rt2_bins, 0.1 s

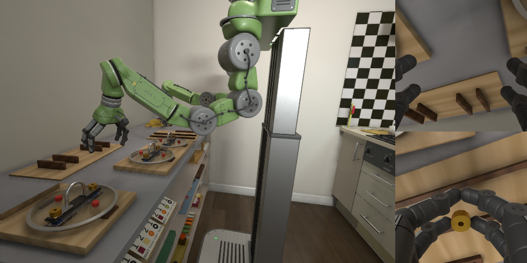R 534 -319 104, 1 -1 -100, 98 -19 1, 0, tips 18 -6 146, 18 7 146, -18 17 147, -18 -18 146. L 518 336 150, 32 -13 -94, 39 92 0, 96, tips 18 56 146, 18 -56 146, -18 -55 147, -18 56 147. Base. Camera 71 898 344, 20 -96 -22, -98 -21 3

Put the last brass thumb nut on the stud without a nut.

0 122 145 132 127 129 131 255 128 128 128 128 128 128 128 128 128 128 128 128 128 128 128 128 128 128 61 128 128 128 128 128 128 128 128 128 128 128 128 128 128 128
